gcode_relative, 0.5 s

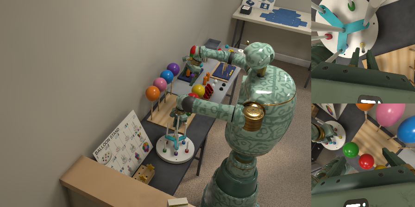R 469 -245 345, 28 24 -93, 66 -75 0, 109. L 458 3 130, 11 12 -99, 78 -62 1, 22. Base. Camera 161 1460 1497, 23 -75 -62, -95 -32 4

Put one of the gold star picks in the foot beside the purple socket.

T2 G91 G1 X23.9 Y18.0 Z86.3 A1.7 B-1.1 C2.7 S28.4
